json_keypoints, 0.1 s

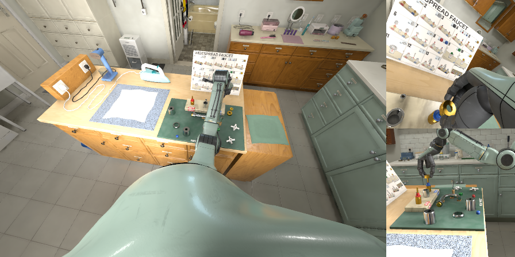R 730 -324 143, 0 0 -100, 72 -70 0, 30, tips 20 31 148, 31 80 150, 8 80 150, -13 52 68. Camera 100 -13 762, 55 -10 -83, -18 -98 0
{"arm": {"points": [729.6, -323.4, 262.8, 711.5, -306.1, 142.8, 747.5, -341.0, 142.8], "thumb": [19.6, 30.6, 148.4], "index": [31.3, 79.9, 150.0], "middle": [7.9, 79.9, 149.7], "ring": [-13.5, 52.2, 67.6]}}

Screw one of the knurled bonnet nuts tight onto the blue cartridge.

{"arm": {"points": [729.6, -324.2, 249.4, 716.8, -312.0, 129.4, 742.3, -336.7, 129.4], "thumb": [21.0, 48.9, 143.8], "index": [29.9, 69.9, 147.4], "middle": [7.4, 71.7, 146.4]}}
